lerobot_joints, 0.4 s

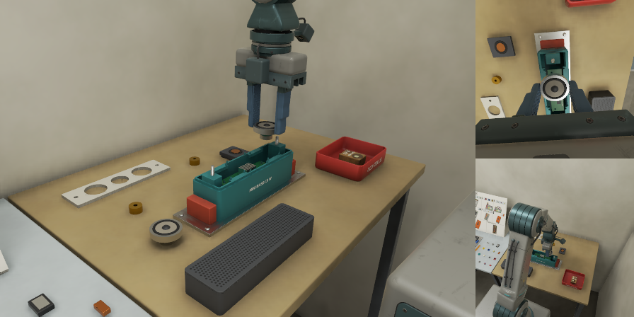R joints 3 23 7 120 -5 37 92, 484 25 921, 1 -1 -100, -99 -10 0, 44. Torso joints 513. Camera 70 514 1138, 64 -65 -41, -70 -71 2
{"j1.pos": 2.7, "j2.pos": 22.8, "j3.pos": 7.4, "j4.pos": 119.9, "j5.pos": -5.2, "j6.pos": 37.3, "j7.pos": 92.5, "grip.pos": 40, "t1.pos": 512.7}

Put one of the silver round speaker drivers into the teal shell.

{"j1.pos": 2.7, "j2.pos": 23.4, "j3.pos": 7.3, "j4.pos": 120.1, "j5.pos": -5.2, "j6.pos": 36.5, "j7.pos": 92.4, "grip.pos": 32, "t1.pos": 512.8}
